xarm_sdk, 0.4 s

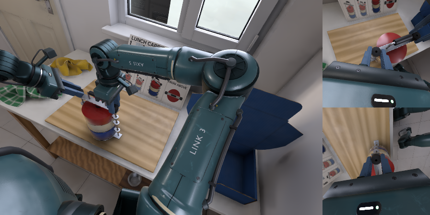R 416 -52 959, 0 -1 -100, -99 17 -1, 25. L 450 98 966, 48 -51 -71, -74 -68 -2, 25. Base. Camera 74 -215 1387, 67 -1 -74, 15 -98 14
right.set_servo_cartesian([416.4, -51.6, 959.1, -179.7, -0.6, -99.8])
right.set_gripper_position(196)
left.set_servo_cartesian([450.0, 98.2, 966.1, -178.7, -44.4, -48.2])
left.set_gripper_position(194)
base.move(0.0, 0.0, 0.0)

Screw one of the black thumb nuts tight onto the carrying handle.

right.set_servo_cartesian([416.6, -52.0, 959.9, -179.7, -0.6, -84.4])
right.set_gripper_position(312)
left.set_servo_cartesian([449.7, 97.9, 966.1, -179.5, -44.4, -47.7])
left.set_gripper_position(135)
